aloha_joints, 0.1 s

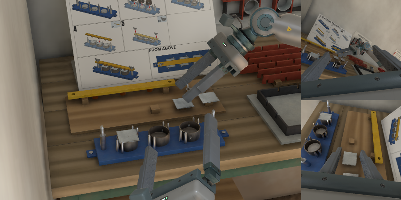R joints 48 31 -49 90 -104 58 -29, 714 -55 62, 30 70 -65, 92 -40 0, 55. L joints -19 3 25 139 -88 60 -17, 436 193 190, 72 -67 14, -58 -50 64, 128. Torso joints 701. Base. Camera -111 658 740, 68 -49 -54, -60 -80 -1
[-0.328, 0.046, 0.444, 2.428, -1.529, 1.055, -0.293, 1.00, 0.833, 0.533, -0.854, 1.563, -1.820, 1.013, -0.510, 0.43, 0.701, 0.000, 0.000, 0.000]

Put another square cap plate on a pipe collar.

[-0.328, 0.046, 0.444, 2.427, -1.529, 1.055, -0.293, 1.00, 0.818, 0.522, -0.864, 1.540, -1.832, 0.994, -0.532, 0.43, 0.701, 0.000, 0.000, 0.000]
